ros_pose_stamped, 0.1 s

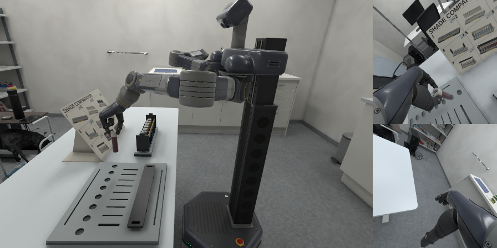R 222 -671 266, 0 0 -100, 77 -64 0, 96, tips 15 -12 123, 21 106 124, 4 106 125, -13 107 122, -28 104 102. L 558 221 203, 0 0 -100, -100 0 0, 8, tips 15 -30 124, 15 -62 125, 6 -45 62, -10 -43 56, -22 -41 51. Base. Camera 287 955 550, -3 -92 -38, -100 2 4
right_pose: {position: {x: 0.2222, y: -0.6709, z: 0.2659}, orientation: {x: 0.907, y: 0.422, z: 0.001, w: 0.001}}
right_gripper: {position: 0.0960}
right_thumb: {thumb_x: 0.0150, thumb_y: -0.0120, thumb_z: 0.1231}
right_index: {index_x: 0.0211, index_y: 0.1057, index_z: 0.1242}
right_middle: {middle_x: 0.0040, middle_y: 0.1063, middle_z: 0.1253}
right_ring: {ring_x: -0.0125, ring_y: 0.1067, ring_z: 0.1216}
right_little: {little_x: -0.0281, little_y: 0.1044, little_z: 0.1022}
left_pose: {position: {x: 0.5583, y: 0.2207, z: 0.2032}, orientation: {x: 0.709, y: -0.706, z: 0.001, w: 0.000}}
left_gripper: {position: 0.0084}
left_thumb: {thumb_x: 0.0149, thumb_y: -0.0297, thumb_z: 0.1240}
left_index: {index_x: 0.0154, index_y: -0.0615, index_z: 0.1251}
left_middle: {middle_x: 0.0064, middle_y: -0.0448, middle_z: 0.0624}
left_ring: {ring_x: -0.0097, ring_y: -0.0428, ring_z: 0.0559}
left_little: {little_x: -0.0218, little_y: -0.0414, little_z: 0.0509}
base: {forward: 0.0000, left: 0.0000, turn_left: 0.000}

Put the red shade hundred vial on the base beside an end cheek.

right_pose: {position: {x: 0.2222, y: -0.6711, z: 0.2658}, orientation: {x: 0.907, y: 0.422, z: 0.001, w: 0.000}}
right_thumb: {thumb_x: 0.0149, thumb_y: -0.0120, thumb_z: 0.1231}
left_pose: {position: {x: 0.5475, y: 0.1687, z: 0.2145}, orientation: {x: 0.708, y: -0.706, z: 0.000, w: 0.001}}
left_gripper: {position: 0.0000}
left_thumb: {thumb_x: 0.0159, thumb_y: -0.0394, thumb_z: 0.1214}
left_index: {index_x: 0.0165, index_y: -0.0524, index_z: 0.1222}
left_ring: {ring_x: -0.0098, ring_y: -0.0430, ring_z: 0.0558}
left_little: {little_x: -0.0213, little_y: -0.0413, little_z: 0.0515}
base: {forward: -0.0001, left: 0.0002, turn_left: 0.000}
